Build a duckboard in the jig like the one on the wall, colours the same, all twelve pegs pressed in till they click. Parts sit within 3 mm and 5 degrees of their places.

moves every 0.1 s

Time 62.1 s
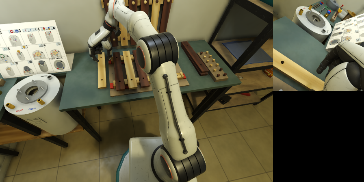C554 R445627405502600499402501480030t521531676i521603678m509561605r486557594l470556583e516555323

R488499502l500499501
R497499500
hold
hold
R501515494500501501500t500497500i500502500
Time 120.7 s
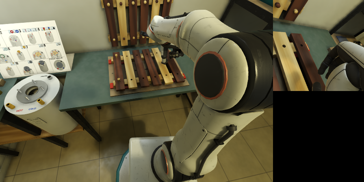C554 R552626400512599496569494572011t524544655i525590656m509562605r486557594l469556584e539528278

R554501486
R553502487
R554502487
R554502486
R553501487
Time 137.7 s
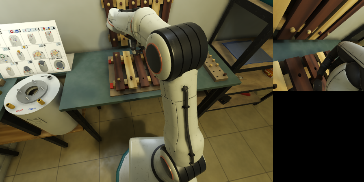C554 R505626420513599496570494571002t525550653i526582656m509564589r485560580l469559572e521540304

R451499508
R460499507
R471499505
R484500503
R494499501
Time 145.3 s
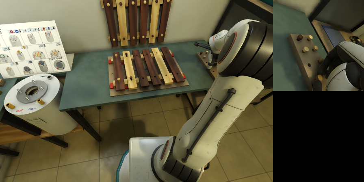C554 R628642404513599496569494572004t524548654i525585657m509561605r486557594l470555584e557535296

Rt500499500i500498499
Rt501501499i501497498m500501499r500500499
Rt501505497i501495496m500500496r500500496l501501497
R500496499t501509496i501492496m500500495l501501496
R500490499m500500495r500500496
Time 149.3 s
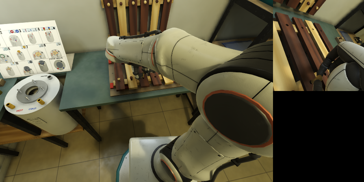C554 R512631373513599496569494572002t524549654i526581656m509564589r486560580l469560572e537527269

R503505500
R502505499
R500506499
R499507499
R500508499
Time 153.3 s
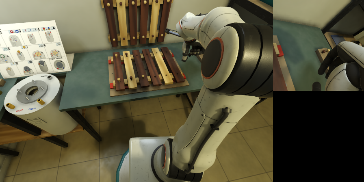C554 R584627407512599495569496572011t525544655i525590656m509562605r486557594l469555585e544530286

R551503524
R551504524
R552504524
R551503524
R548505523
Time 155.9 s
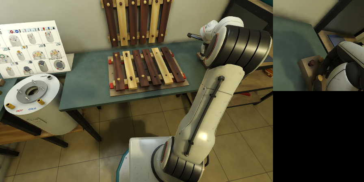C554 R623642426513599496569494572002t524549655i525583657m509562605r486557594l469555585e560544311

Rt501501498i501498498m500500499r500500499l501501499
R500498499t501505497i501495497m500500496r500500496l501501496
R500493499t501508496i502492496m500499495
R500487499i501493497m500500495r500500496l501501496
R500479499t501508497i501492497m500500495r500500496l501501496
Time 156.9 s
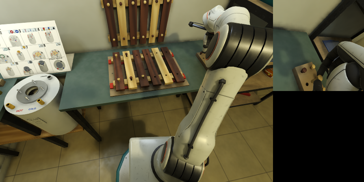C554 R617626426513599496569494572001t525550654i526582656m509562593r486558583l470558575e556540306

R447497499
R447500499m500501497r499502498l500501498
R446500499
R446500500m500502498r500502499
R447500500
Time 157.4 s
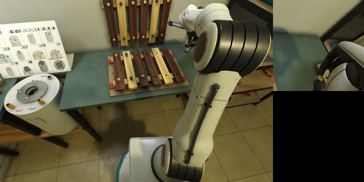C554 R589625426514599497569493572001t525550654i526582656m509563589r486560580l469559573e546536302

R447501500
R447500500
R447499499
R448500499
R448500500
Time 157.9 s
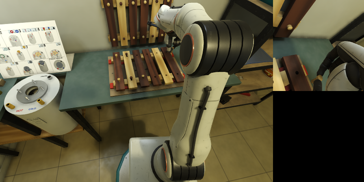C554 R560626426514599496569493572002t525550654i526582656m509564589r486560580l469559573e538536302

R447501500
R448500500
R447500500
R447500500
R447500500
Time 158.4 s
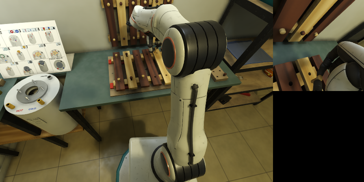C554 R531626426514599496569493572002t525550654i526582656m509564589r486560580l469559573e529538305

R448500500
R451500500500500501500
R456500500
R465500499
R477499499
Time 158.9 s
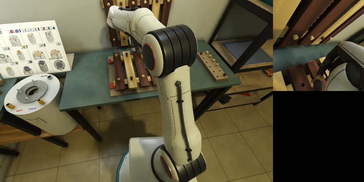C554 R506626426513599496570493572002t525550654i526582656m509564589r486560580l469559573e520543309

R489499499
hold
hold
hold
hold
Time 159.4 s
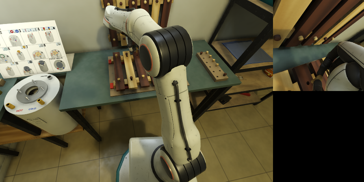C554 R503626426513599496570494572002t525550654i526582656m509564589r486560580l469559573e519544310

hold
R502499500
hold
R502498499
hold
R501499499
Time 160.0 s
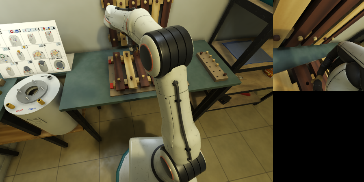C554 R503626426513599496569494572002t525550654i526582656m509564589r486560580l469559573e519543310

R501501499
R500507499
R499512499
R500511500
R502507500
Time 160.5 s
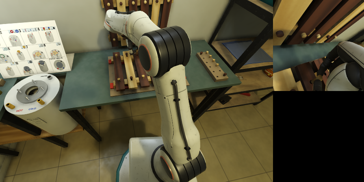C554 R503631427513599496569494572002t525550654i526582656m509564589r486560580l469559573e518544311

R503505499
R503505499
R501506499
R500506499
R499507499
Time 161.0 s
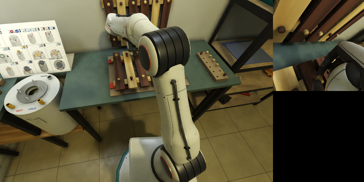C554 R503634427513599496569494572002t525550654i526582656m509564589r486560580l469559573e518545311

R500507499
R501506499
hold
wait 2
Rt501504499i501496498
Rt500499500i500499500
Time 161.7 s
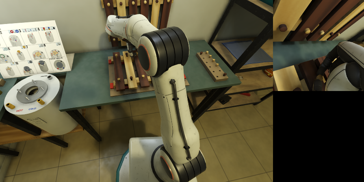C554 R503636427513599496570494572002t525550653i526582656m509564589r486560580l469559573e518545312

Ri500501500
Rt500498500i500502500
Rt500498500i500502500
Rt500497500i499503500
Rt500496500i499504500
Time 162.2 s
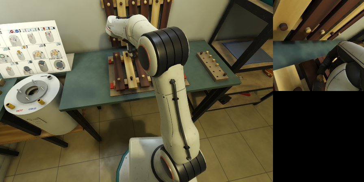C554 R503637427513599496570494572006t524547654i526584656m509564589r486560580l469559573e518545312

Rt500498500i499504500m500499504r500499502l500499502
Rm500498509r500498506l500500504
Rt500500501i500502501m500498512r500499505l500498505
R501496499m499499510r500498509l502496506
R501491499m499500507l501497507
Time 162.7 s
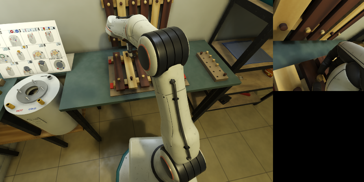C554 R503636426513599496570494572010t524544654i525589657m509561601r486558587l469557578e518545312

R501483499r500499507
R501474499m500501503r500500503
R510471499r500500502l501500502
R526474498
R542484496
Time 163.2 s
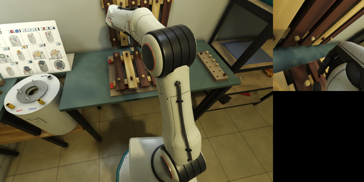C554 R508625426513599496569494572011t524544655i525590657m509562605r486557593l470555584e521542308

R552493495
R556500495
R557502495
R556502494
R556502494
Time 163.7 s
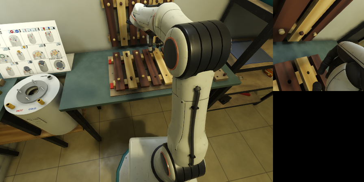C554 R537624424512599496569495572011t524544655i525590657m509562605r486557594l470555585e532536302

R556502494
R556502495
R554502495
R556502495
R555502495
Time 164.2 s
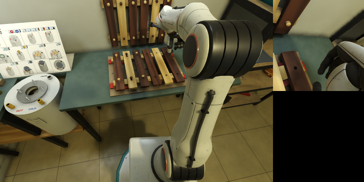C554 R567626422512599496569495572011t524544655i525590657m509562605r486557594l470555585e540534298

R556502495
R555502494
R556502494
R554502495
R554502495
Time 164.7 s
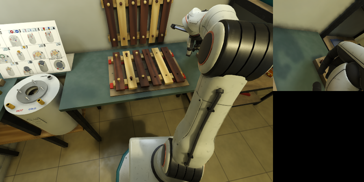C554 R597627420512599496569495572011t524544655i525590657m509562605r486557594l470555585e548535299

R555502495
R555502495
R555502495
R555502495
R547510495
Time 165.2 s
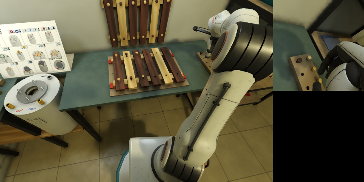C554 R627629418512599496569495572011t524544655i525590657m509562605r486557594l470555585e558538303

R533523497
R518529498
R507527499
R500517499
R498507500
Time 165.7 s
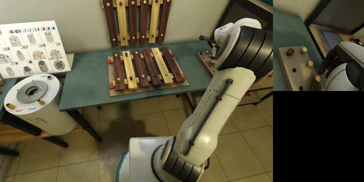C554 R637642417513599496570494572010t524544655i525590657m509562605r486557594l470555585e564542307

R498501500500500500500
hold
hold
hold
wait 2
R498498498
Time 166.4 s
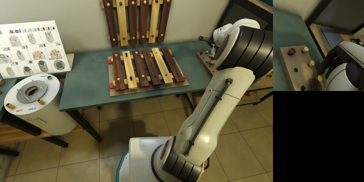C554 R637642417513599496570494572010t524544655i525590657m509562605r486557594l470555585e564543307

hold
hold
hold
R500500499t500503500i500497500
Rt500505500i500495500
Ri500495500
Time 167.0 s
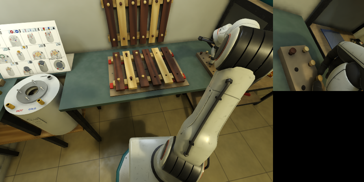C554 R636642417513599496570494572005t524548655i525587657m509562605r486557594l470555585e564542307

Rt500503500i501494500
Rt500502500i501494500
Rt500498500i500498499
Rt500501499i500497498m500500499r500500499l500500499
R500498499t501505497i501495496m500500495r500500496l500500497
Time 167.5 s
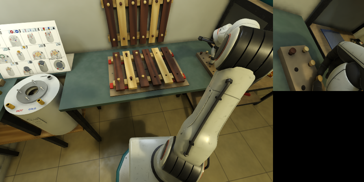C554 R636642417513599496570494572003t524548655i526582656m509562605r486557593l470555584e564542307

R500493499t501509496i501493496l501500496
R499487499m500500495r500500496l501501496
R499479499t501509497i501493497m500500496r500500496l501501496
R499473500t501508497m500500496r500500496l501501496
R495468498m500500496r500501496
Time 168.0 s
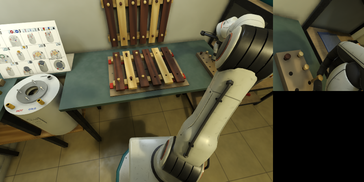C554 R636633417513599496569494572001t524550654i526582656m509562597r486557586l470556577e563541305

R488468495m500500496r500501496l500501497
R471478488m500500496r499501496l500501497
R456491482m500500496r499501496l500501497
R449498480m500501496l500501498
R447500479
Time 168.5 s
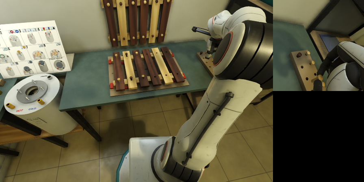C554 R620625411513599497569493572001t524550654i526582656m509563591r486558581l470558574e553534294

R447501479m500501498r500502498l500501499
R448501479
R448500479
R448500479r499502499
R447501479
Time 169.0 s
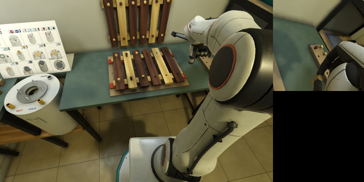C554 R589625398514599497570493571002t524550654i526582656m509564589r486561579l469559572e544528279

R448501480
R448501480
R449501480
R448501479
R448501479
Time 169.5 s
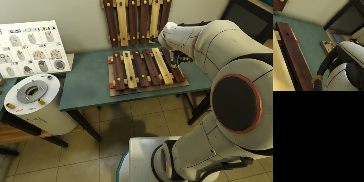C554 R561626388513599497570493571002t524550654i526582656m509564589r485561579l469559572e540527267

R447501479
R449501480
R451501481499500501500
R454501483
R464501486
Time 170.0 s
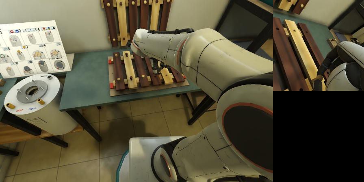C554 R535626378514599497570492571002t524550654i526582656m509564589r485561579l469559572e541527262

R476501490
R488500495
hold
R500500500
hold
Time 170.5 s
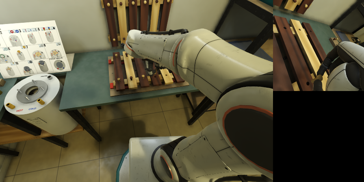C554 R530626376513599496570494571002t524550654i526582656m509564589r485561579l469559572e541527262

hold
hold
R501500500
hold
R501500500
R501500500
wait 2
R500507499
R499513498
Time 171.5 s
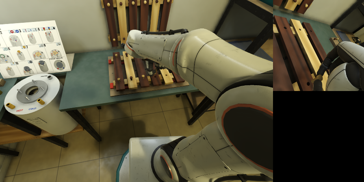C554 R530627376513599496570494571002t524550654i526582656m509564589r485561579l469559572e540527263

R500513498
R502508499
R503505500
R502505500
R500506500
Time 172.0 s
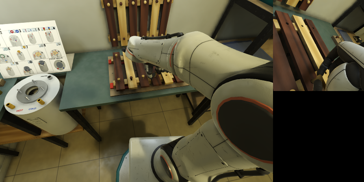C554 R531633376513599496570494571002t524550654i526582656m509564589r485561579l469559572e540527265

R499507500
R499508499
R500508499
R501506499
hold
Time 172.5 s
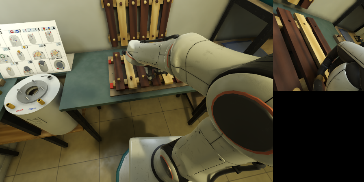C554 R530636376513599496570494571002t524550654i526582656m509564589r485561579l469559572e539527266

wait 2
Rt501504498i501496499
Rt500500499i500499500
Rt500499500i500501500
Rt500499500i500502500
Rt500498500i500502500
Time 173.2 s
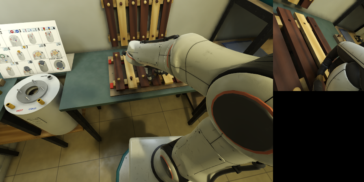C554 R531637375513599496570494571004t524548654i526583656m509564589r485561579l469559572e539527266

Rt500497500i499503500
Rt500495500i499504500
R500499500t500497500m500499503r500499502l500499502
Rt500498501m500499508l500499504
Ri500502500m500497510r500497508l500498504
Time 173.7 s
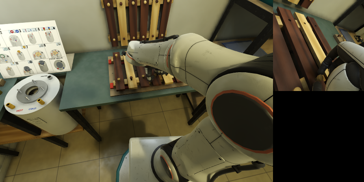C554 R530637375513599496570494571010t524544654i525588656m509563592r486560581l468558574e539527267

R501496500m500499510r500498505l501498508
R501491500m500500508r501496506
R501484500r501498505l501501504
R500477499m500501503l501500502
R508473503r500500503l501500502
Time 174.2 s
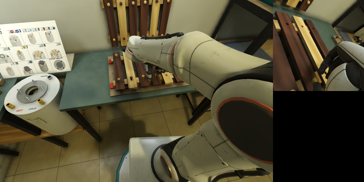C554 R530632376513599496570494571011t524544654i525590656m509562604r487556590l469557582e540527264

R522474511r499501502
R535483517r499501502l500499502
R544493521
R547501522r500501502
R548504523
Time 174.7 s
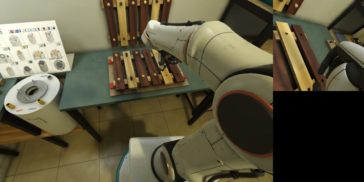C554 R549623385512599495570495572011t524544654i525590656m509562605r486557593l469556585e540527265

R548504523
R549503524
R547503523501500499500
R547504522
R549504523
